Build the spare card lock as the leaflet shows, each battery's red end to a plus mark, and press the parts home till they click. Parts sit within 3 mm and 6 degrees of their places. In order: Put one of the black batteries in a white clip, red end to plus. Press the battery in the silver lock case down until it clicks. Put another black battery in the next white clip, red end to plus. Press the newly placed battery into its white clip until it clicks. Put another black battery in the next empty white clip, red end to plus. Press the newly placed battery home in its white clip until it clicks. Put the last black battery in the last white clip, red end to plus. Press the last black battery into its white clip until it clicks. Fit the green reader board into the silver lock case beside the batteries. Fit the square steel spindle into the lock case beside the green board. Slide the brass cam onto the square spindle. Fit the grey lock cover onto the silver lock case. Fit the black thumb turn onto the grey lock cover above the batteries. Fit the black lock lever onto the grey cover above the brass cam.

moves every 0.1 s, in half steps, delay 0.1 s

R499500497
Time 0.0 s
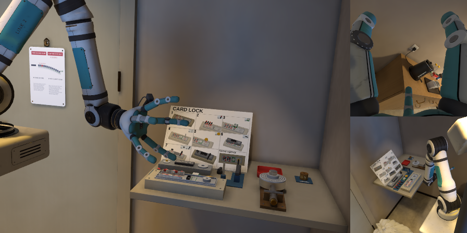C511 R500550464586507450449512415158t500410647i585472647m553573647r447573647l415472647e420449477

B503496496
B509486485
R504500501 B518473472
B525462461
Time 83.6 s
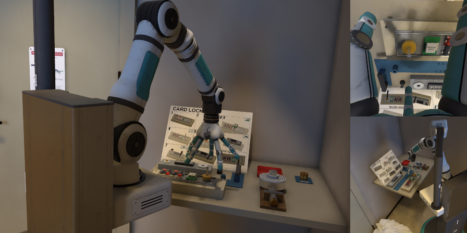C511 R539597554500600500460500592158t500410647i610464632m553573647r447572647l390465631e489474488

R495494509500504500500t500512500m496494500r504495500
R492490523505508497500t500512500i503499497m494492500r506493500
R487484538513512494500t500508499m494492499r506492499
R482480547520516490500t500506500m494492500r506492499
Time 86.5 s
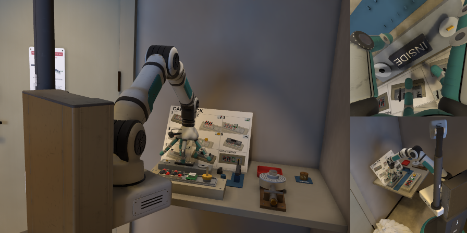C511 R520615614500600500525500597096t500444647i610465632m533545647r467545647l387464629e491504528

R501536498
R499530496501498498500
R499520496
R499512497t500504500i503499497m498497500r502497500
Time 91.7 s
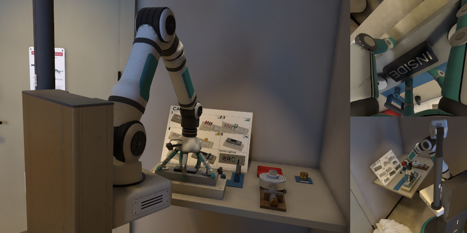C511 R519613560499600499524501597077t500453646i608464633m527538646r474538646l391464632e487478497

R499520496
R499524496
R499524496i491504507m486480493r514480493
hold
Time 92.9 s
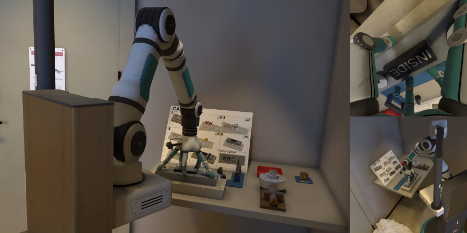C511 R519612560499600498524502597081t500450647i606464635m527540646r474540646l395465636e487478497

R499426496i504499496m505504500r495504500l495499495
R501434496t500497500r496504501l495499496
R501456498i504500497
R501480498m501501501l497500498
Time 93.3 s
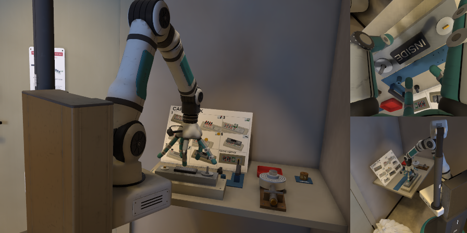C511 R519598560499600499524501597091t500445647i606464635m531543646r469543646l389463631e483474489

hold
Ri504499496
Ri504499497
hold
R499498497t500495501i499500500m503504501r497504501l504501503
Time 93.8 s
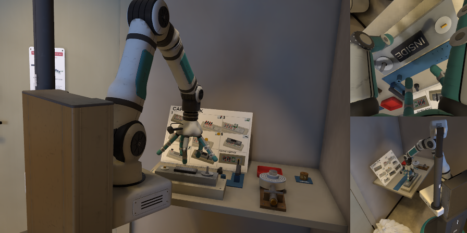C511 R519597560499600499524502597093t500445647i610464632m532544647r469544647l387464629e482473488

Rt500483503i489503508m510513502r490513502l512504509
Rt500472502i480506514m516523501r483522501l521507514
Rt500475500i478507514m517524499r482524499l522507513
Rt500481497i483506509m512517497
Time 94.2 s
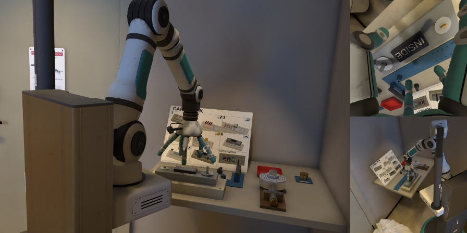C511 R519597560499600499524502597123t500429650i602466637m541556649r460556649l398467638e482473488

hold
hold
hold
R504498501500506500500t500505500i498501500m499498500r500499499l503501500
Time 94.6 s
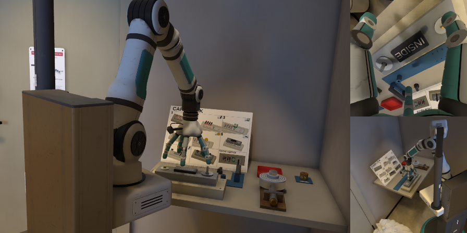C511 R519597560499600499524502597158t500410647i585472646m552573647r448572647l413472646e482473488

R507498504501512498500t500510500i495502500m497495500r503496499l506502500
R511498510503522499500t500512500i492503500m495493500r504494499l508503500
R514498515505532497500t500510500i490503500m494492500r506493500l509503500
R518498516508538496500t500507500i490503500m494492500r506492500l510503500
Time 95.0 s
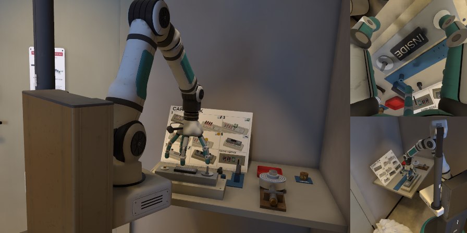C511 R521597562500600499533501595149t500420647i580474647m549568647r451568647l420474646e483474489

R520498517512538496500t500505500i490503500m494491500r506491500l510503500
R519498519515538494500t500504500i490503500m494491500r506491500l511503500
R519498519516540495500t500504500i489503500m493491500r507491500l511503500
R519498519520540496500t500505500i489503500m493491500r507491500l511504500
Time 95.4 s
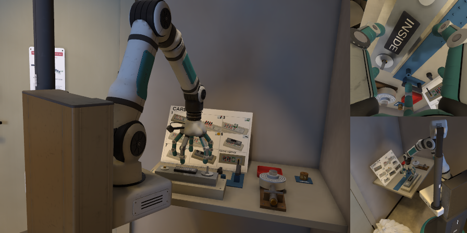C511 R525597566504600506558493581127t500428647i568478647m542557647r458558647l432478646e484474490

R520498517523538495500t500506500i489504500m493491500r507491500l511504500
R518500516523538495500t500508500i489504500m493490500r507490500l511504500
R517498518524538498500t500508500i489504500m493490500r507490500l511504500
R517498518523538499500t500509500i489504500m493490500r507490500l511504500
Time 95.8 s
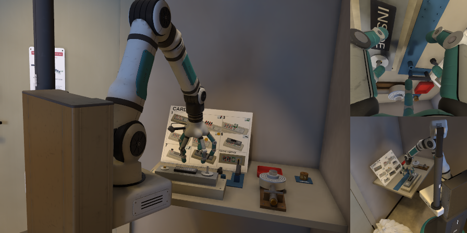C511 R529597571511597519579479558105t500435647i555482647m534547647r466547647l445482646e483473488

R520498517523538499500t500509500i489504500m493490500r507490500l511504500
R520498517523536501500t500509500i488504500m493490500r507490500l511503500
R517498518522536503500t500509500i488503500m493490500r507490500l511503500
R517500518521536505500t500510500i488503500m493491500r507490500l511503500
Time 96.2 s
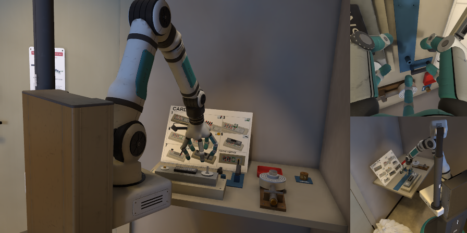C511 R533597576518593532591472529078t500446647i542487647m526535647r474536647l458487647e484473488

R519500519518536508500t500511500i495501500m497496500r503496500l510503500
R519498519515536511500t500511500i495502500m497496500r503496500l505502500
R519498519513534513500t500511500m498497500r502497500l504501500
R519498519510534514500t500506500
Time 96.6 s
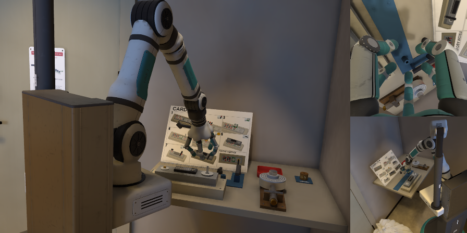C511 R538597581523590538597476499057t500459647i532489647m520528647r480528647l469490647e485474490

R521496520508536515500t500506500
R521498520505536516500t500505498i494502498m496495498r504495498l506502498
R520498522501536517500t500512495i484505493m491487493r510487493l515505493
R518498521497536520500t500502500i501500500m501501500r500501500l499500500
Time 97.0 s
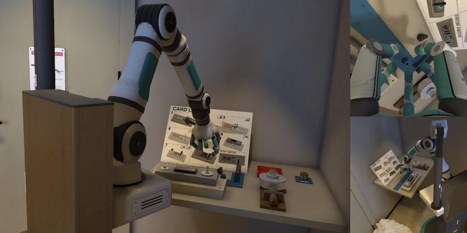C511 R542597586523590538595488472046t500468647i529491647m518524647r482525646l472490646e488476494

R518496521495536521500i505498502r497504502
R521498520493536521500
R520502522489536520500t500498501
R520508522487536519500
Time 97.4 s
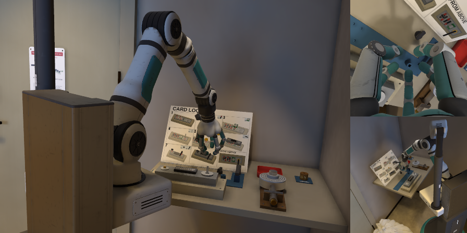C511 R546597591517594528585500447043t500470647i528491646m518524646r483524646l472491646e492481500

R520516522487538519500
R520526522488538517500
R520532522486538516500
R520532522487540515500
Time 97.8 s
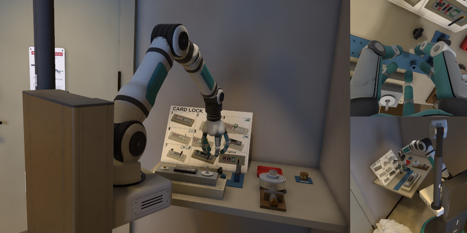C511 R550601596510598515566505425045t500469647i529490647m518525646r482525647l471491646e498489510

R520532522487540513500
R519532519490538509500
R519534519491538508500
R519532519494538504500
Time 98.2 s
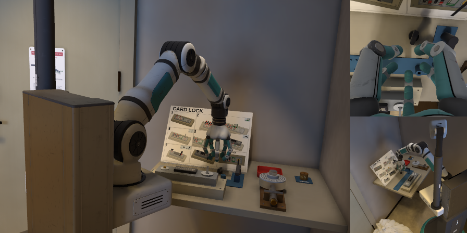C511 R555609601503600504541502409045t500469647i529490647m518525646r482525647l471491646e505501520

R517530518497536503500
R513520513499526502500
R508512507500516500500
hold
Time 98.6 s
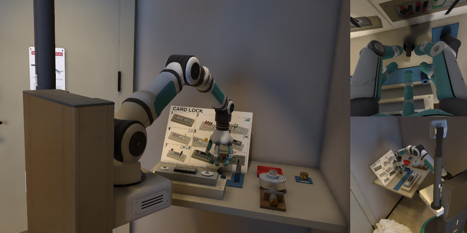C511 R558615605500600500517500401045t500469647i529490647m518525646r482525647l471491646e509511526

R501500498
hold
hold
R501510498500502500500
R499522497
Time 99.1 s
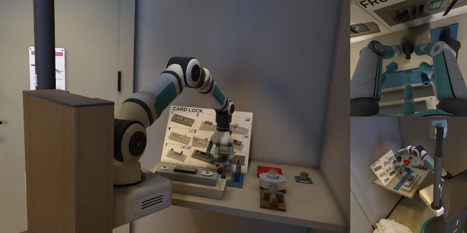C511 R559616605500600500514500401045t500469647i529490647m518525646r482525647l471491646e509512526

R499528497
R499526496
R501520496
R501512496t500502500i498501500m499499500r501499500l501500500
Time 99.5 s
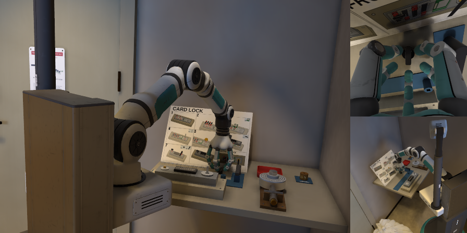C511 R559622605500600499513499401045t500469647i529490647m518525646r482525647l471491646e510515527

R501506498t500505500i495502500m497496500r503496500l504501500
R499502497t500506500
Rt500505500i495502500m497496500r503496500l504501500
Rt500505500i495502500m497496500r503496500l504502500
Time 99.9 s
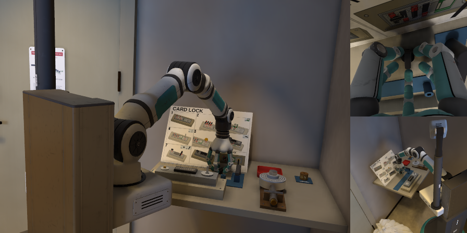C511 R559624605500600499513499401038t500474647i526492647m516523647r484522647l473491646e510516528

Rt500505500i495502500m497496500r503496500l504502500
Rt500505500i495502500m497496500r503496500l504502500
Ri494501500m497496500r503496500l504501500
Rt500500499i499499499m497496500r503496500l504501500
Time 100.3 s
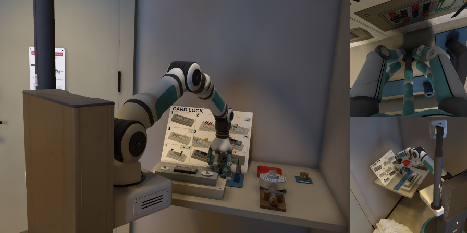C511 R559624605500600499513499401027t500479647i521494647m513518647r487518647l478493646e510516528

Rt500499499i500499499m497496500r500499499l505501500
Rm497496500r500500499l505501500
Rm497496500l505501500
Rm497496500l505502500
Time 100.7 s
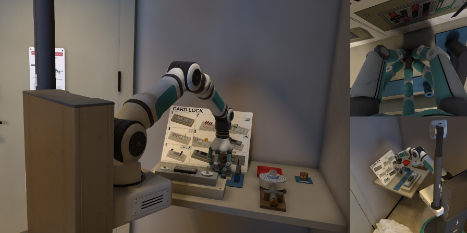C511 R559624605500600499513499401023t500478647i521494647m510514647r488516647l483494647e510516528

Rm497495500l505502500
Rm496495500l505502500
Rm499499499l502501500
Rt500507497i490503495m494492493r506492495l509503494
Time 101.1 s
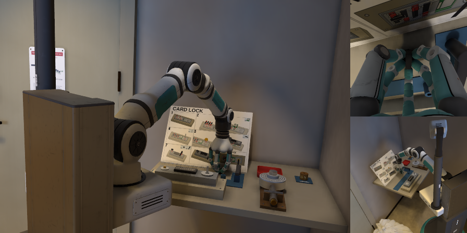C511 R559624605500600499513499401021t500478647i521494647m508510648r488517647l487496647e510516528

Rt500513493i481505490m489485487r511485490l518506487
Rt500517491i477507486m484480482r514481486l523508483
R499496496t500514492i477506486m484480482r512484488l523509483
R497482495t500513493r512484488l522509484
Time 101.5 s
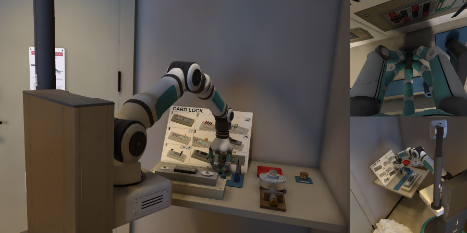C511 R559624605500600499513499401015t500482645i520495646m508509647r491513645l489494646e510516528

R491464490500492500500
R467434474502470501500
R439412454500448500500
R415408438500426500500
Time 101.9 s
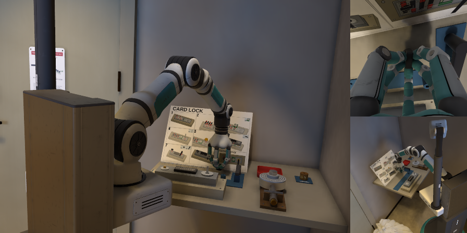C511 R555617603500600500522500403014t500483644i521495647m508509647r491512644l489494646e508509525

R400424428500412500500
R393452422499406502500
R392476420497402501500
R390492419497402501500
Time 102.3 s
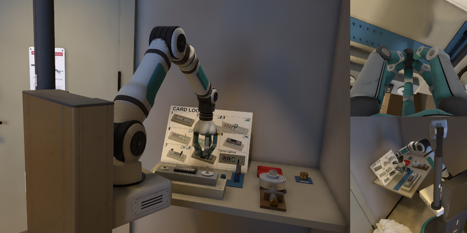C511 R535601589501600501574500433014t500483644i521495647m508509647r491512644l489494646e494487510

R390496419499402502500
R391498421499404502500
R398498426497410501500
R422500442497430501500
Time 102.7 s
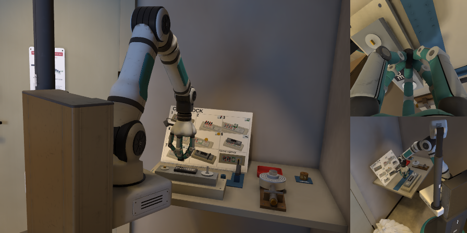C511 R511600572501600500600499500014t500483644i521495647m508509647r491512644l489494646e482476496

R449500462499454502500
R475500479499476502500
hold
hold
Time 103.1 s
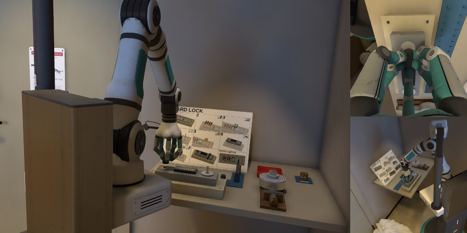C511 R499601564500600500593500537014t500483644i521495647m508509647r491512644l489494646e477473489

hold
R499502497506494502500
R499506497509488503500
R499510496509488503500
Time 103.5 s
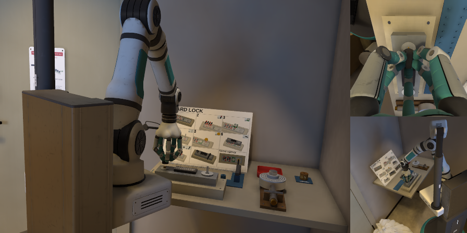C511 R499601564500600501592500539014t500483644i521495647m508509647r491512644l489494646e477472488

R501510498506492502500
R501510498
R499510497
R499510496
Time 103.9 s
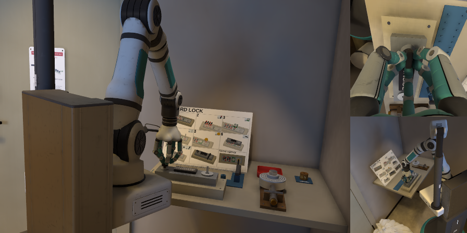C511 R499603564498600505589500545014t500483644i521495647m508509647r491512644l489494646e477473488

R501510496
hold
Ri476506485l521511484
hold
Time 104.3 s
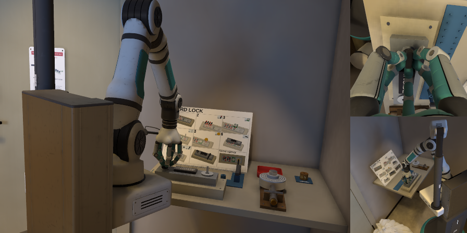C511 R499606564498600505589500545014t500483644i521495647m508509647r491512644l489494646e478473490

hold
R499506497
R499514497
R499520497
R499526497
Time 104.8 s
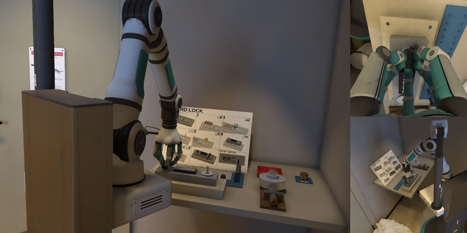C511 R499606564498600506589499545014t500483644i521495646m509509647r491512644l489494646e478473490

hold
R501524498
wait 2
R501510498t500510494i479505487m486483485r510487490l518509487
R501500498t500501498i490502494m495495493r503496496l504504494
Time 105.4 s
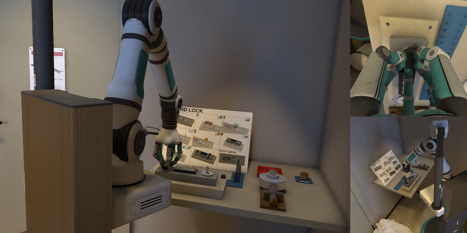C511 R499606564498600506589499545014t500483644i521495646m509509647r491512644l489494646e478473490

R499498497t500491502i503497499m505510499r495508501l488499500
Rt500487502i508496500m509515500r492512502l483497501
Rt500486503i509495501m511516501r491512503l481496502
R501494496t500497501i504497501m504506501r497504502l493498501
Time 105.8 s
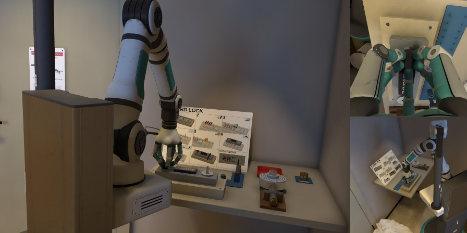C511 R498606564498600505589500545027t500476645i523494645m511516645r487518645l481494645e478473490

R501484496t500499501i502499501m502503501r498502501l497499501
R503472499t500497500i503499500m502503500r498503500l497499500
R515456505502506501500t500493500i507498500m504506500r496506500l493497500
R532446511504512499500t500492500i508498500m505507500r495507500l492497500
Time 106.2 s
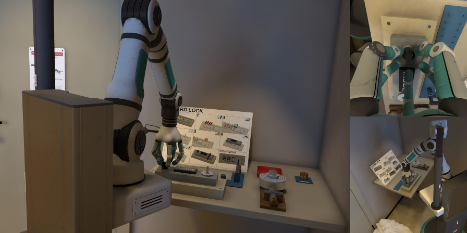C511 R499603564498600505589500545043t500470647i528491647m517524646r483524647l472491647e477472488

R562460523512522496500i506498500
R589480536523532493500
R606494544537538489500
R611498546545542486500
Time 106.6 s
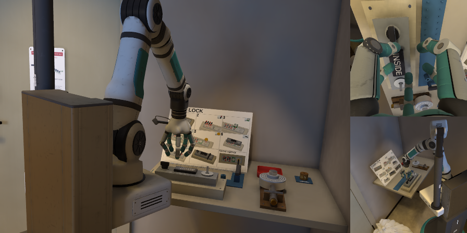C511 R511595569502599515595494530059t500462647i536488647m522530646r478530647l465488647e479472485

R612500544540542488500
R613500546528542492500
R616498551508542503500
R614500551490540516500
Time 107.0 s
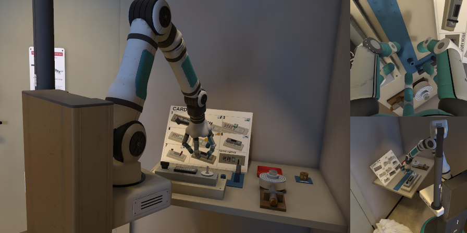C511 R536595580518591537598483496060t500462647i536488647m522531646r478531647l464488647e485474489

R599508544480534521500
R583518536474528521500
R571520532472526520500
R566528529477526518500
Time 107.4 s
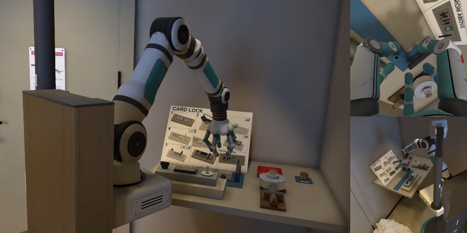C511 R558597590512597520596494472060t500462647i536488647m522531647r478531647l464488647e499485504

R564538528480524515500
R563544527483522513500
R558544523486520510500
R547536518492516504500
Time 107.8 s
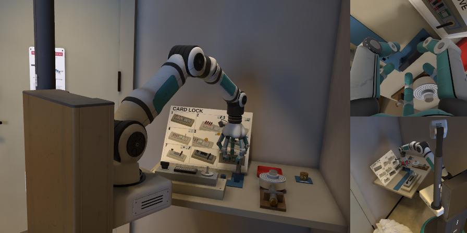C511 R572605596501600503589500455060t500462647i536488647m522531647r478531647l464488647e513506519

R532524513497512501500
R515510505
hold
hold
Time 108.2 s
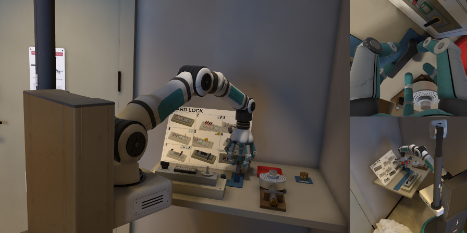C511 R579612599498600498585500447060t500462647i536488647m522531647r478531647l464488647e519519524

hold
R501498498
R501502498
R500512500503500499500
R500520500503500497500
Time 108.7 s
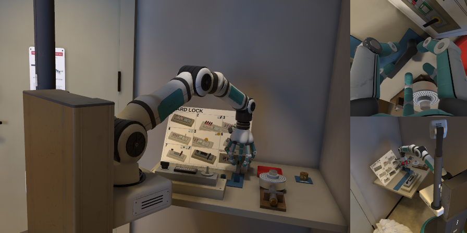C511 R579612599499600499585500447060t500462647i536488647m522531647r478531647l464488647e519519524

R499524497
R499522497
R501514498
R501506498t500504500i498501500m499498500r502497500l503501500
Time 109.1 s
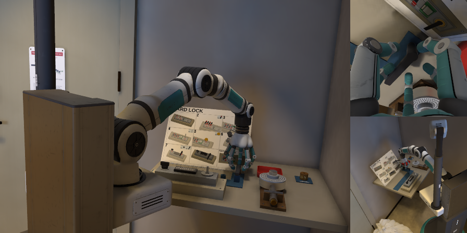C511 R579617600500600500585500447060t500462647i536488647m522531647r478531647l464488647e519520524

R499504496t500506500i495502500m497496500r503496500l505502500
Rt500506500r503496500
Rt500506500i495501500m497496500r503496500l505502500
Rt500506500i495501500m497496500r503496500l505502500
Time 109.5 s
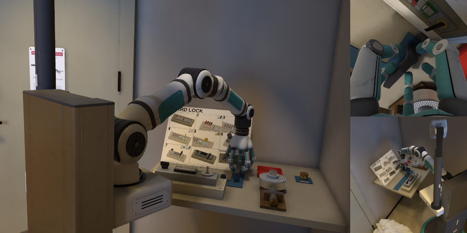C511 R579619600500600500585500447051t500467647i533490647m520528647r480528647l468490647e519521524

Rt500506500i495501500m497496500r503496500l505501500
Rt500506500i495502500m497496500r503496500l505501500
Rt500506500i500501500m497496500r503495500l500500499
Rt500506500i501500500m497496500r503495500l499500500
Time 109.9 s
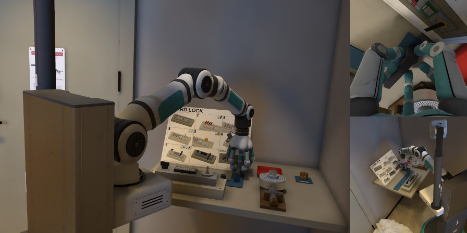C511 R579618600500600500585500447039t500475647i528491647m517524647r483523647l473491647e519521524

Rt500506500m497496500r503495500
Rt500506499m497496500r500499499
Rt500506499m497496500
Rt500501500m497496500
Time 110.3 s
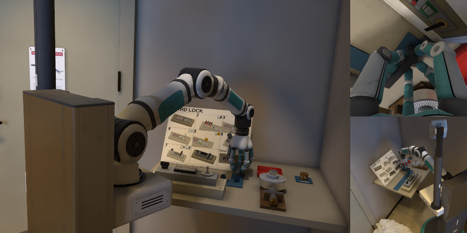C511 R579618600500600500585500447028t500481647i529491647m514519647r486520647l472490647e519521524

Rm497496500
Rm497496500
Rt500500499m497495499
Rm497495499
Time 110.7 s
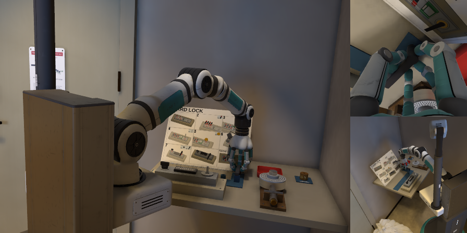C511 R579618600500600500585500447025t500482647i529491647m511515647r485521646l472490647e519521524

Rm498497500
Rt500509496i487504495m493491494r507491495l512504495
Rt500519490i474508487m486481484r515480487l525509487
Rt500524485i468510481m482475476r518475481l531511481
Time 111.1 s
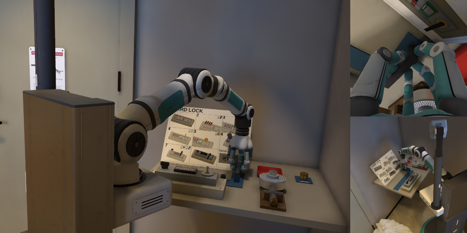C511 R579619600500600500585500447019t500483646i527491646m508512647r488518645l476490646e519521524

R499492496t500525483i467510478m482472472r514475481l526513481
R499478496m484470472r509477484l517516486
R497454491i468507479l513518489
R488424479t500522484i468506479m487469473r508477484l512520489
